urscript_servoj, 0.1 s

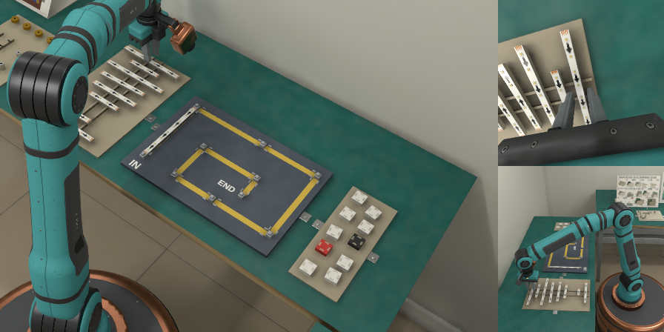R joints -10 12 98 0 71 114, 751 115 43, 0 0 -100, 97 -26 0, 23. Camera -392 -541 1179, 60 18 -78, 36 -93 7
servoj([-0.1659, 0.2013, 1.7033, -0.0004, 1.2313, 1.9965])
rq_move(202)

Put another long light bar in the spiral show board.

servoj([-0.1679, 0.2049, 1.7256, -0.0007, 1.2061, 1.9980])
